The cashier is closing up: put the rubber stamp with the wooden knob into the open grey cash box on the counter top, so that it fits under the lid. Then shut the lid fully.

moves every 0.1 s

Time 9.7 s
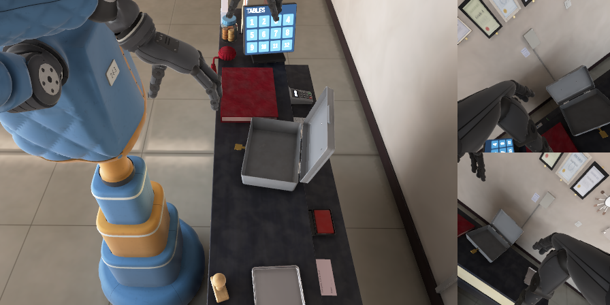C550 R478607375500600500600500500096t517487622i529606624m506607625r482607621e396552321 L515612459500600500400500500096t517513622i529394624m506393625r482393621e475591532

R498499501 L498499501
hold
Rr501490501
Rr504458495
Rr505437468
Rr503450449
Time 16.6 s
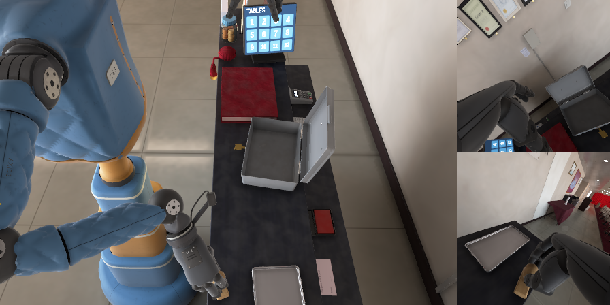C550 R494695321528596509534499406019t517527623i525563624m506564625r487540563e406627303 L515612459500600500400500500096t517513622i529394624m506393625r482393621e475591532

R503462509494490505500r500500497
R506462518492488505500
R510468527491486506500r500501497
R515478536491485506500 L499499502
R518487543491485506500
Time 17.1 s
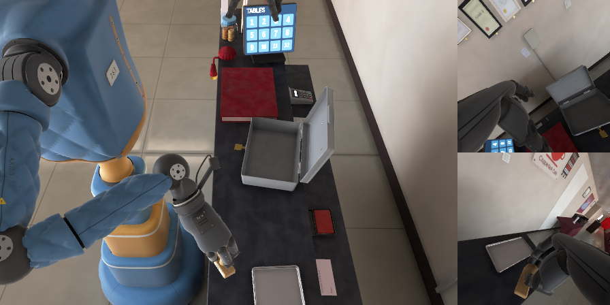C550 R499679332517598500555490417019t517527623i525562624m506564625r487541558e413631305 L515612459500600500400500500096t517513622i529394624m506393625r482393621e475591532

R520493548491485506500r500501499
R521496550491485506500e546524526
R521497551491486506500e550507524
R521497551491486505500e550498524
R521497551492485505500e549492526
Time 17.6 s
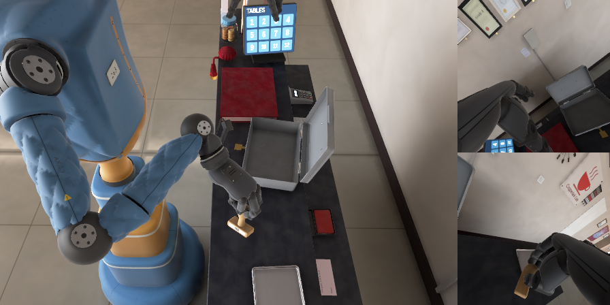C550 R510677358508599486577485438019t517527623i525562624m506564625r487542557e438642319 L515612459500600500400500500096t517513622i529394624m506393625r482393621e475591532

R520497550492485506500e548487529
R520497550491485506500e547483532
R520497551491486506500e545480535
R520497551492486506500e542475537
R520497551492485506500e539471540
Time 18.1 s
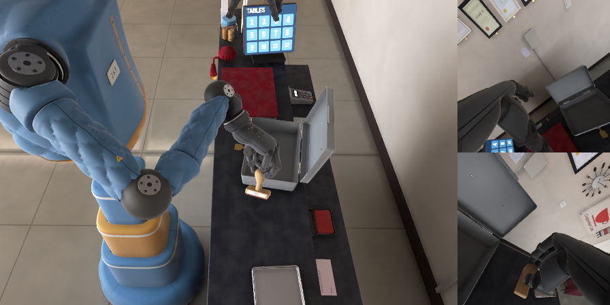C550 R522676385502595470593486465019t517527623i525562624m506564625r487542557e463632337 L515612459500600500400500500096t517513622i529394624m506393625r482393621e475591532

R520498550492485506500e535468543
R520498550492485506500e530468546
R519501547492486505500e524475549
R516507542492486505500e516489545
R512516534493486505500
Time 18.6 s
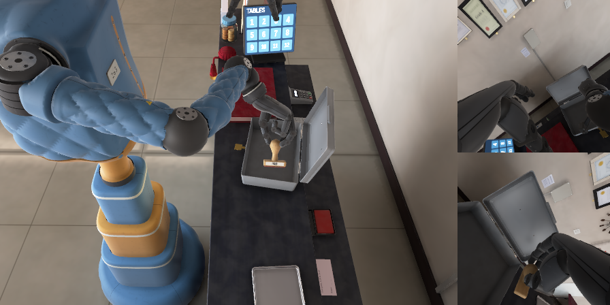C550 R533677411502589455600494493019t517527623i525562624m506564625r487542557e478618362 L515612459500600500400500500096t517513622i529394624m506393625r482393621e475591532

R509524525494488505500
R504525514495491503500
R500521506497493502500
R498513501499496501500
hold
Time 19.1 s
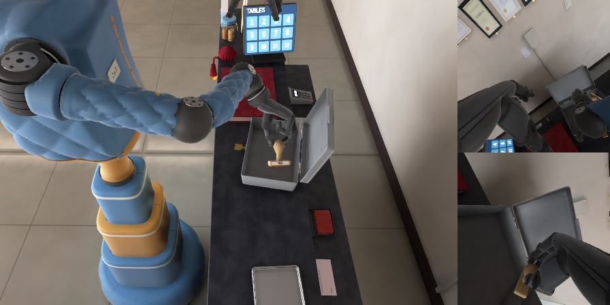C550 R536688418504585447600500509019t517527623i525562624m506564625r487542557e479622372 L515612459500600500400500500096t517513622i529394624m506393625r482393621e475591532

hold
R499499500
hold
Rt505530489i499484495r500501499
R498505501t504525492i499487496m500486494
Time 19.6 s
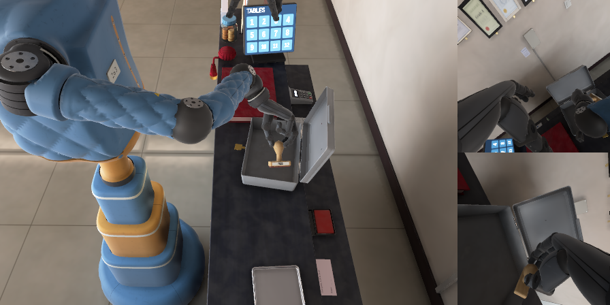C550 R536689418505585448600500509019t517527623i525562625m506563625r487542557e479623372 L515612459500600500400500500096t517513622i529394624m506393625r482393621e475591532

R498514501t504521494i499489496m500488495
R499521502499500500500t503518495i499490497m500489496
R499523503t502517496m500490496
R499521504t501516496i499491497m500491496
R499516505t501516496i499492497m500492496
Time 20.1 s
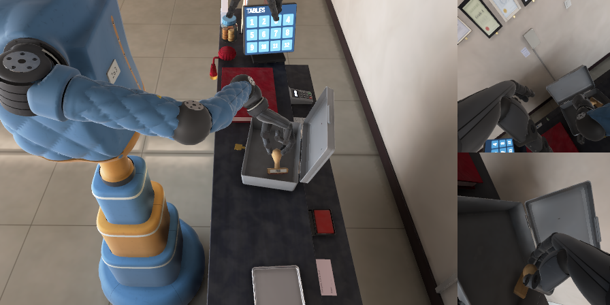C550 R537700420504585447600500509020t518526624i525562625m506562625r486543556e477629377 L515612459500600500400500500096t517513622i529394624m506393625r482393621e475591532

R498511506t501515496
R497509507i499493498m500493497
R497509507
R498510506t501514496
R498510505
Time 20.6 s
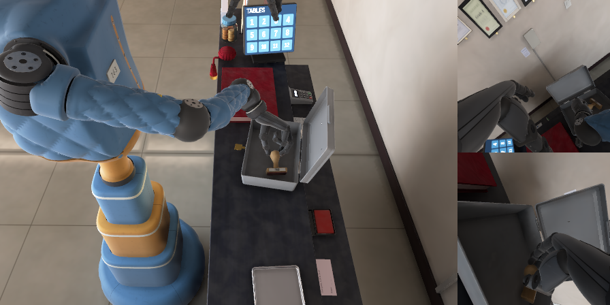C550 R536706424505585447600500509019t518526623i525560624m506563624r486543556e476632382 L515612459500600500400500500096t517513622i529394624m506393625r482393621e475591532

R498508504t501513497i500496499
R498506503m500491496
R498505502
R499503501t500511497m500491497
R499500500
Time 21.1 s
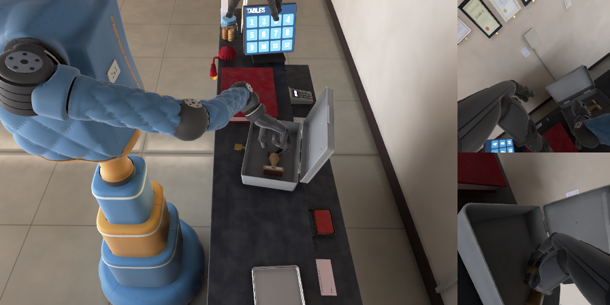C550 R536710426505585447600500509016t519528623i525558624m506563624r486543556e476635385 L515612459500600500400500500096t517513622i529394624m506393625r482393621e475591532

hold
hold
Rt499510498m500492497
Rt500504499i500499500m500497499
Rt500499500i500501500m500501500
hold
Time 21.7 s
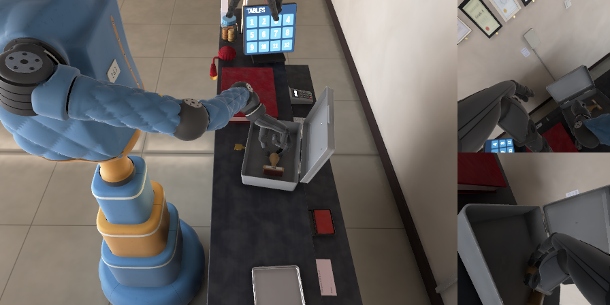C550 R536710426505585447600500509017t518527623i525558624m506564625r486543556e476635385 L515612459500600500400500500096t517513622i529394624m506393625r482393621e475591532

Rt500499500i500502500m500502500
Rt500498500i500503500m500502500
Rt500495500i501506500m500505500r500500501
Rt499490500i501513501m500510500r500499505
Rt499493500i501512501r500497506
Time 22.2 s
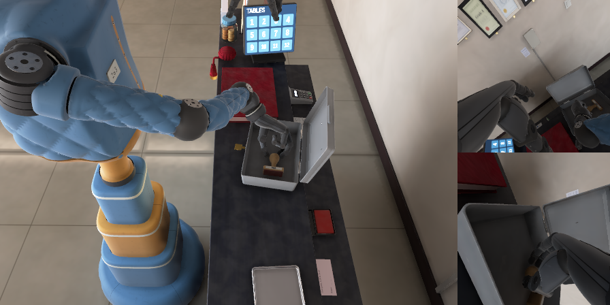C550 R536710426505585447600500509030t518521623i525566624m506570625r487542558e476635385 L515612459500600500400500500096t517513622i529394624m506393625r482393621e475591532

Rt499497500i501509501m500505500r500498507
Rr500499505
Rr500500504
hold
hold
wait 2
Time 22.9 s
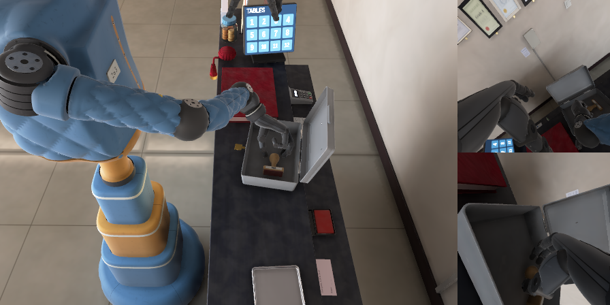C550 R536710426505585447600500509040t517518623i526575625m506575625r487540567e476635385 L515612459500600500400500500096t517513622i529394624m506393625r482393621e475591532

R498499498
hold
hold
hold
R499489501 L505504495500501499500t500496501i500504501m500504500r500505500
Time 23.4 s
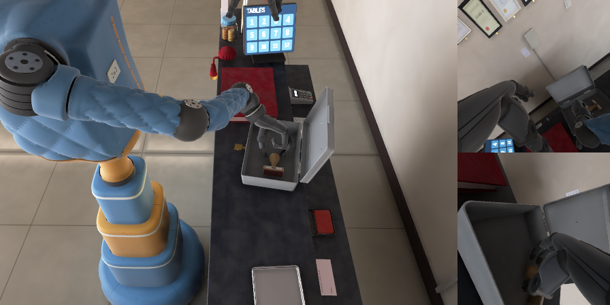C550 R536710425505585447600500509040t517518623i526575625m506575625r487540567e476635384 L515612459500600500400500500096t517513622i529394624m506393625r482393621e475591532

R499478503 L513510491500501498500t500491502i499509501m500510500r501510500
R499466503 L522516486500502498500t500490501i499512501m500512500r501512500
R498458501502501500500e506482490 L528521482499502497500t500488500i499512500m500512500r501512500
R498451496503502500500e505479482 L531524479499503496500t500489500i499511500m500512500r501512500
R496449489504502500500 L533525478500503495500t500497500i500501500m500501500r501506500
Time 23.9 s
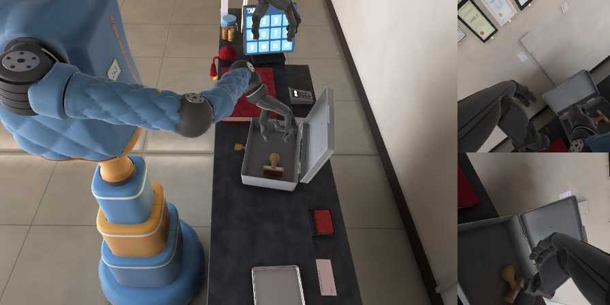C550 R536689425504586450600499508040t517518623i526575625m506575625r487540567e478625379 L530624451505600499400505505067t517496624i527412625m506411625r484412621e478597525

R493450480505502500500 L533525478500503495500t500485500i499508500m500505500r500504500
R488454472506503500500 L533525478499503495500t500496500i500503500
R483463464506503500500 L534526478499503495500t500489500i500506500
R478473458506503500500e496491473 L534526478499503495500t500503500i500499500e503513473
R476481454506503500500 L533525479499503495500e503512469
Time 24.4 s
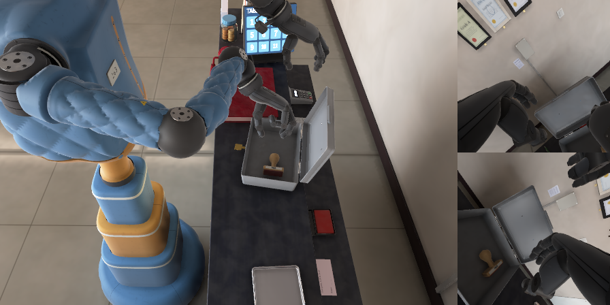C550 R528669408503591459600498502040t517518623i526575625m506575625r487540567e476614356 L550639439512599499401512511056t517488624i527416625m506415625r484414621e481604512

R474485452507502501500 L534525480499503495500e501512467
R473487452506502501500 L534525479499503495500
R473489453506503500500 L532526480499503495500
R474488453506503500500 L526528484499502496500
R474488454505503501500 L519530488499502496500
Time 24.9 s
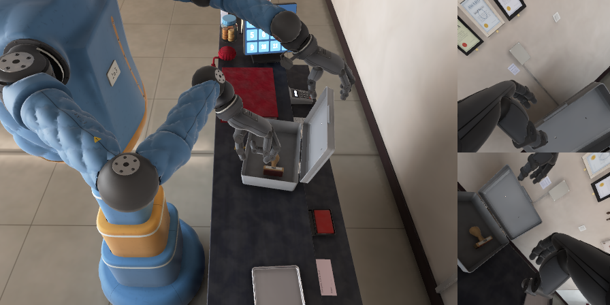C550 R514663381502596471600498498040t517518623i526575625m506575625r487540567e459610326 L568654428518598497403518515059t517491624i527415625m506415625r484414621e480611492

R476489458505503501500 L509530494
R479489463504502500500 L500529500
R483491473503501500500 L497523503
R488494482502501500500 L496517503
R494496491 L497509502500500499500
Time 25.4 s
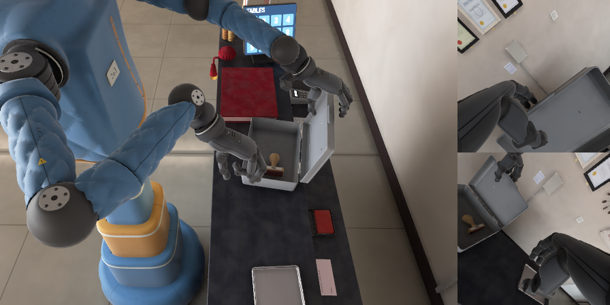C550 R506659365501597477600498495040t517518623i526575625m506575625r487540567e439608310 L569667427520598497403520516059t517491624i527415625m506415625r484414621e478619487

hold
hold
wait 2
L497498502
R498498502
R498499503
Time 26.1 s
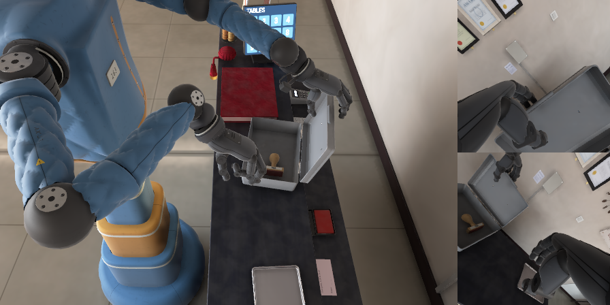C550 R506659365501597477600498495040t517518623i526575625m506575625r487540567e438608310 L569668427521598497404521516059t517491624i527415625m506415625r484414621e478619487

hold
hold
hold
L491495504499500497500t500496500i500504500m500505500r500505500
L484492507498500494500t500490500i499510500m500511500r501510500
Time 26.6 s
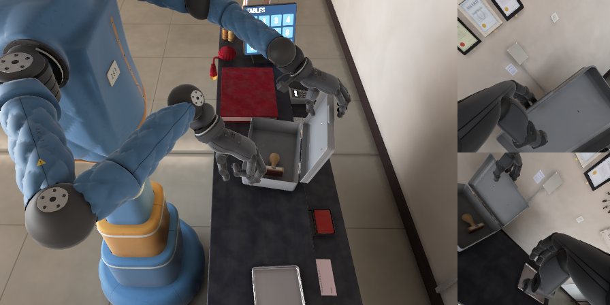C550 R506659365501597477600498495040t517518623i526575625m506575625r487540567e439608310 L567667427524597496404524516055t517489624i527418625m506418625r484417621e478620490

L476492510498500492500t500496500i500502500m500501500r501506500e505501540
R499498503 L468492509498500491500t501488498i500506499m500502499r500503500
R498498502 L462494508498500490500t502478495i499511498m500504498r500504499
L458497508498500489500t502468491i498519496m500512498r500505499
L456502508498500488500t501478494i499514498m500509499r500504499
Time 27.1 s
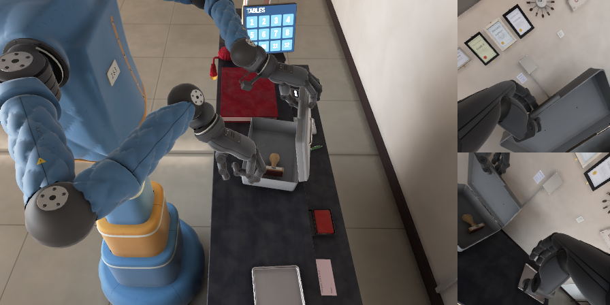C550 R506659365501597477600498495040t517518623i526575625m506575625r487540567e438608310 L549664431543590493411543515018t518464620i526431623m506428623r485425620e479623511

L455506508498500488500t498516504i500495501m500501501r500501501e494517522
L456511508498501488500t498521505i500495502m500497502e493518517
L458518508498501488500t499520503i500494502e491523513
L462527508498500488500t500507500i500498500e489528507
L467531507498499488500
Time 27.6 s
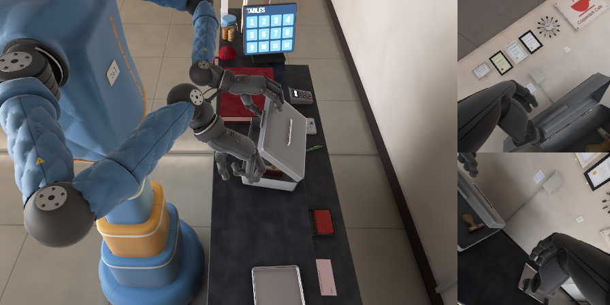C550 R505659365501597477600498495040t517518623i526575625m506575625r487540567e438608310 L528674435563577489424564513043t517486624i526425625m506426625r485426621e474636521

L472534506498500488500t500496500i500501500
L475535505499500488500t500496500i500501500e486529497
L477531505499500490500t500495500e487524495
L479526504498500492500t500495499e488520495
L484521504499500493500t500494499
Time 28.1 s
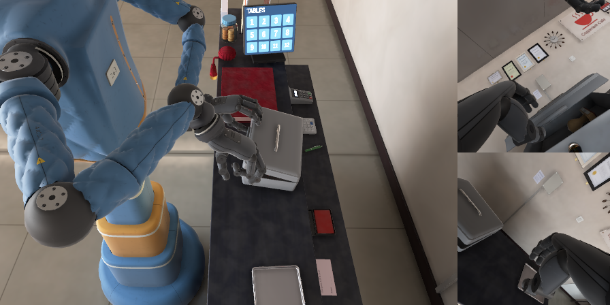C550 R506659365501597477600498495040t517518623i526575625m506575625r487540567e439608310 L516691436576563486438577511040t516483624i526427625m506426625r485426621e467650520

L488517503499500495500
L493514502499500496500t501495500
L495513502500500497500t500499500
L497510502500500498500t500501500
L498508501499500498500t500502500
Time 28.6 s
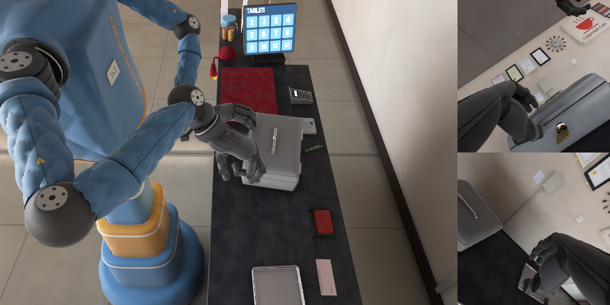C550 R506659365501597477600498495040t517518623i526575625m506575625r487540567e439608310 L513698437580558486443581510036t517479623i526427625m506426625r485426621e463656517

L499506501
L499505501
L499503501
hold
hold
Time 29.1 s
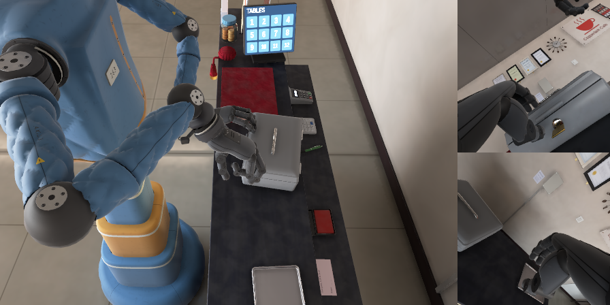C550 R506659365501597477600498495040t517518623i526575625m506575625r487540567e439608310 L513700437581557486444582509038t517480623i526426625m506425625r485426621e462658516

L492494503t500502500i500499500m500499499r500498500e503496502
L486487504501500501500t500508500i501492500m500493499r499493500
L485474504501500504500t500513500i501487500m500487500r499488500
L485463504501500506500t500514500i501487500m500487500r499487500
L487457504501500507500e511481512
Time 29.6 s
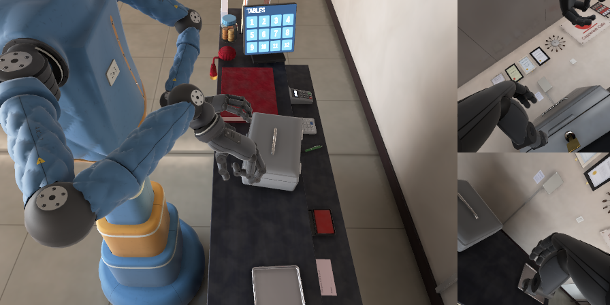C550 R506659365501597477600498495040t517518623i526575625m506575625r487540567e439608310 L507688438577563486438578511065t517494623i527412625m506412624r484412621e464654521

L488455503501500508500e513479509
L489456502502500508500e511481506
L490461502502500507500e509483504
L492468503501500505500e507487502
L494477502500500504500e505491501
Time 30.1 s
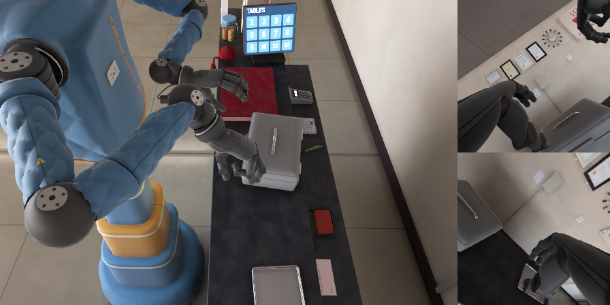C550 R506659365501597477600498495040t517518623i526575625m506575625r487540567e439608310 L502668439568572488429569513069t517496623i527411625m506410624r484410621e469644524

L496488502
hold
hold
L499499501
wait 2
L498498502
hold
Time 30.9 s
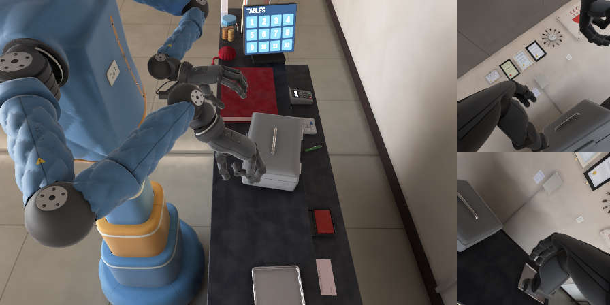C550 R506659365501597477600498495040t517518623i526575625m506575625r487540567e439608310 L501666439567573488428568512069t517496623i527411625m506410624r484410621e470643525

L498498502
hold
hold
hold
hold
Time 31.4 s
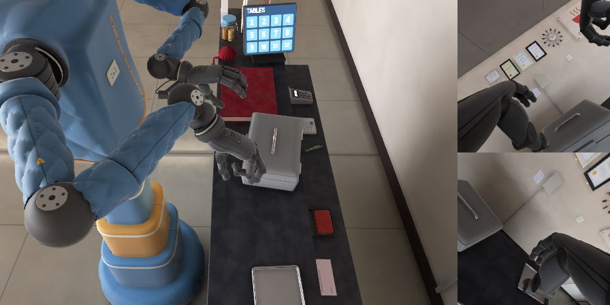C550 R506659365501597477600498495040t517518623i526575625m506575625r487540567e439608310 L501666439567573488428568512069t517496623i527411625m506410624r484410621e470643525

hold
hold
hold
hold
hold
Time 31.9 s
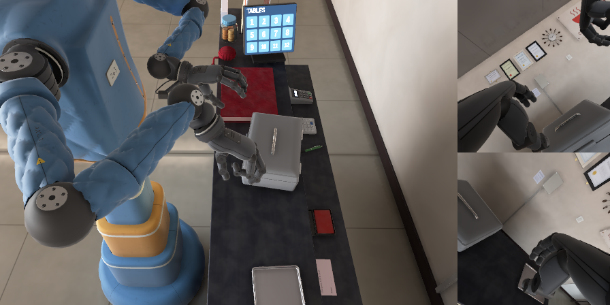C550 R506659365501597477600498495040t517518623i526575625m506575625r487540567e439608310 L501666439567573488428568512069t517496623i527411625m506410624r484410621e470643525

done
